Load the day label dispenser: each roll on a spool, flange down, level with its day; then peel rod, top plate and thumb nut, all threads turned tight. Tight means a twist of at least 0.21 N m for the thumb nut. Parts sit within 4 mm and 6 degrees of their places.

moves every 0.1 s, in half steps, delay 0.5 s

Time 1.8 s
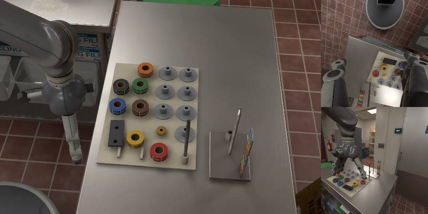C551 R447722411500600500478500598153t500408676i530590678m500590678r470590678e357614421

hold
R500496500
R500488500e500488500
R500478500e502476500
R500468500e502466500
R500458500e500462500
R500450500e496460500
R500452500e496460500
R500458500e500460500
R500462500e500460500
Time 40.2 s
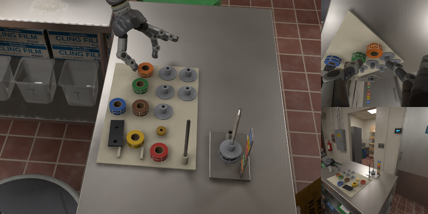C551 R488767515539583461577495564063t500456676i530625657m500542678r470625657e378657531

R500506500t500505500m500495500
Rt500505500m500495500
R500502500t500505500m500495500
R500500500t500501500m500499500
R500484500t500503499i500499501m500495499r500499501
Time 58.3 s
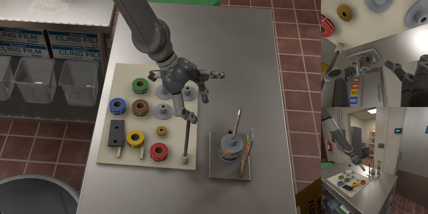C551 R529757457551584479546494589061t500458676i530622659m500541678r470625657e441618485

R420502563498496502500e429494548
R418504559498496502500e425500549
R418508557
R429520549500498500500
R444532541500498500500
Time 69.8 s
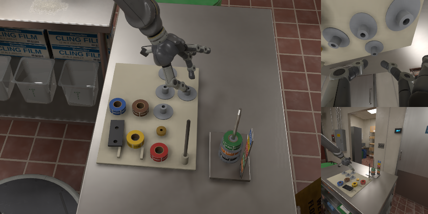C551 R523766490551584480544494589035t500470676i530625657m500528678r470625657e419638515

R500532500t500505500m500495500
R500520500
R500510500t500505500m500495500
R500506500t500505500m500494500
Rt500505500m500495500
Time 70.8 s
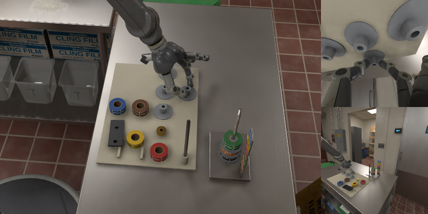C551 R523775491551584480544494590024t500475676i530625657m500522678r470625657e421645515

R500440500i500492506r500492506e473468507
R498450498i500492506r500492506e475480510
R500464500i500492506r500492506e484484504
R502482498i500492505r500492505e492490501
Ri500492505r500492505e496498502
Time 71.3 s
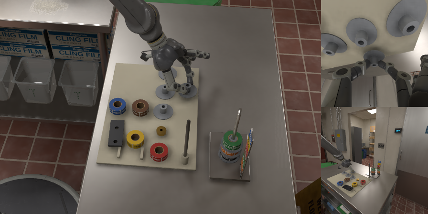C551 R523770491551584481544494590019t500477676i530621660m500519678r470621660e421642515

R500500500i500492505r500492505
Ri500492505r500492505
R500496496i500492504r500492505
R510478479
R520456460i500495502r500497501
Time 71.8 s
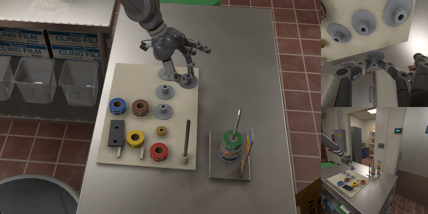C551 R523760491551584481544494590018t500477676i530610668m500519678r470611668e416635516

R528440440
R531432433
R533430431i500498501r500497501
R531430431
R531430433
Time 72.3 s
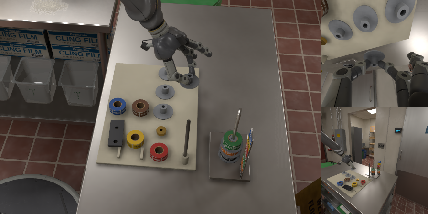C551 R525757488551584480544494590018t500477676i530598675m500519678r470599675e417633515

R533428433
R533428431
R533430429
R535438425e516476461
R538446421e520484460
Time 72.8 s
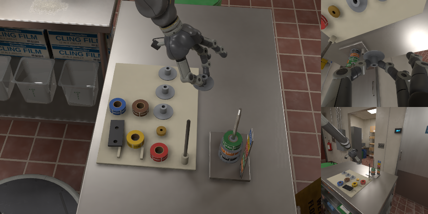C551 R534737469551584481544494590018t500477676i530595676m500519678r470595676e425617501

R540458419e529486449
R538470415e534492443
R533488427e533498449
R525502444e528504460
R515512469e520508476
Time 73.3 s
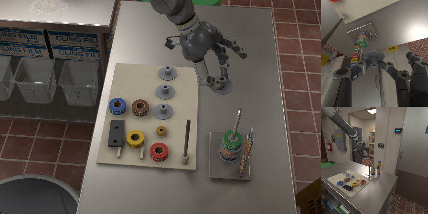C551 R543719449551584481544494590018t500477676i530595676m500519678r470595676e429606488

R505518490e511508489
R500512498e504504496
Re502500498
R500500500
hold
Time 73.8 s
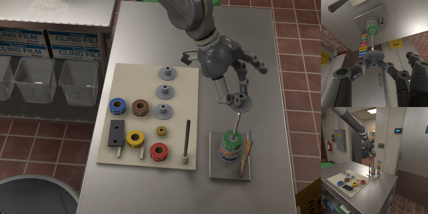C551 R553714430551584481544494590018t500477676i530595676m500519678r470595676e438605475

hold
R500502500498500498500
R500506500
R500512500
R500518498
R500530500
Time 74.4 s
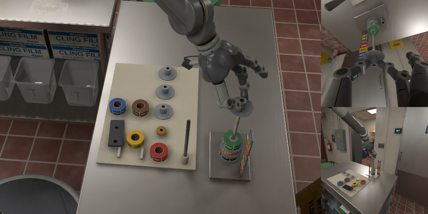C551 R553717430551584481544494590018t500478676i530595676m500519678r470595676e440606473

R500542500
R500562500
R500578500
R500590500
R500590500
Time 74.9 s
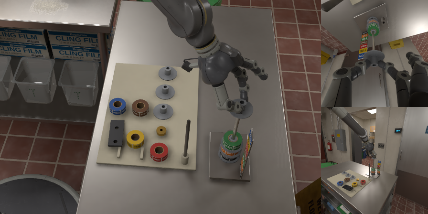C551 R553719430552583480544494590018t500478676i530595676m500519678r470595676e440607473

R498576500
R498556500
R500536502
R500520502t500506498m500491497
Rt500502499m500497499
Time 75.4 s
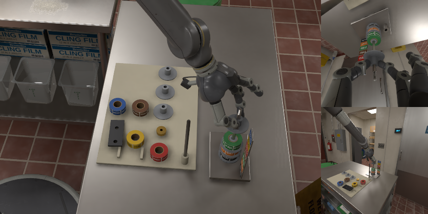C551 R553738430551583480544494589018t500478676i530595676m500519678r470595676e448615469

Rt500499500m500501500
Rt500498500m500502500
R500498500t500496500m500503500
Rt500495500m500504500
Ri500514492m500505500r500514492
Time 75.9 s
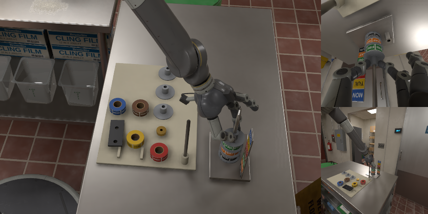C551 R553752430552583480544494590018t500478676i530595676m500519678r470595676e454622464

Ri500517491r500517491
R496498504i500517490r500517490
R474490516i500515490r500515490
R451482531i500513490r500513490
R435486550500502500500i500511492r500511492
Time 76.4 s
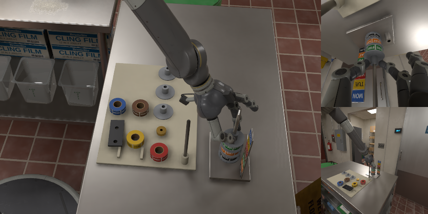C551 R553752430552583480544494590026t500474676i530595676m500523678r470595676e454622464

R429498568t500496500m500504500
R440508581t500487500m500513500
R449516588500502502500t500484500i500501499m500516500r500501499
R447518587
R440518583498504502500t500493500
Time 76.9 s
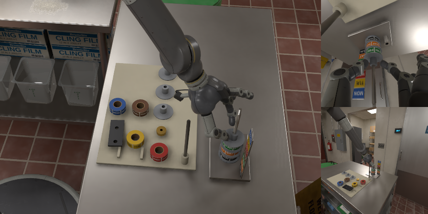C551 R549751432552583480544494590032t500471676i530616664m500526678r470616664e451617465

R429518570
R418516560500502500500e453492546
R409516544500502500500e466478519
R405516529e473474506
R400516519500502502500e482474494
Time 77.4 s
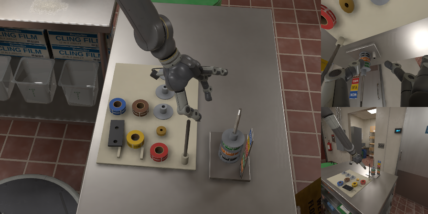C551 R532752453551583480545494589056t500460676i530624657m500539678r470624657e440614482

R399516508500504502500e487478493
R413526506e496496500
R431538507e505516509
R457538508e509524513
R479530506e509522511
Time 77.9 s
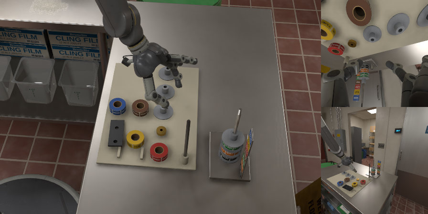C551 R507757470551583478547494588064t500456676i530625657m500543678r470625657e428611493

R492516503e506512505
Re502504500
R500500500
hold
R500502500
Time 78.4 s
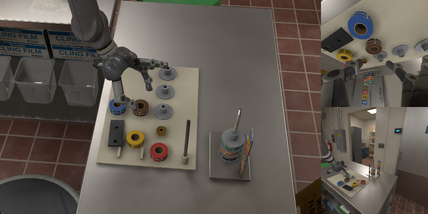C551 R486764472550583477549494587064t500456676i530625657m500543678r470625657e428611494

R500516500
R502532500500502502500
R502536500
R500532500t500504500m500496500
R498520500t500505500m500495500
R498510500t500505500m500495500
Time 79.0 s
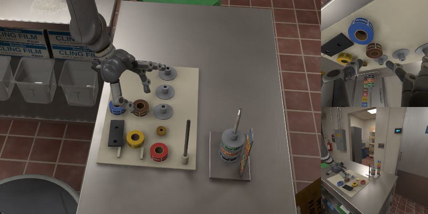C551 R484767472550584477549494587064t500456676i530625657m500543678r470625657e429613494

R500506500t500505500m500495500
Rt500505500m500495500
R500502500t500505500m500495500
R500500500t500501500m500498500
R500484500t500503499i500498502m500493498r500498502e497486494
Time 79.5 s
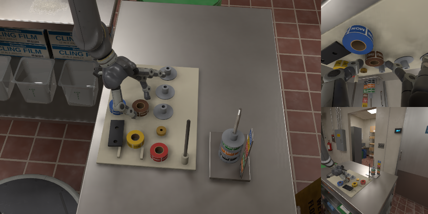C551 R485775472549584477550495587059t500458676i530625657m500540678r470625657e432620496

R500466500t500507498i500493506m500488497r500493506e487468491
R500450498t500509498m500485496e474456494
R500440500i500492506m500487497r500492506e464450495
R500448500t500509498i500492506m500486497r500492506e466456495
R500464500i500492506r500492506e474472498
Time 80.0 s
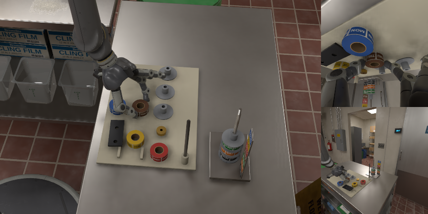C551 R485776472549584477550495587051t500462676i530625657m500536679r470625657e433621496

R500482498i500492505r500492505e486486501
Ri500492505r500492505
R500500500i500492505r500492505
Ri500492505r500492505
R504496498i500492504r500492504
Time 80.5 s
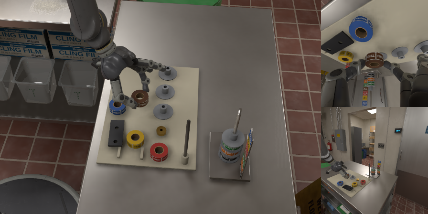C551 R484763473549584477549495587049t500463676i530615664m500535678r470615664e426609494

R524480484
R545460470
R560446460i500496502r500496502
R569438454
R573436455
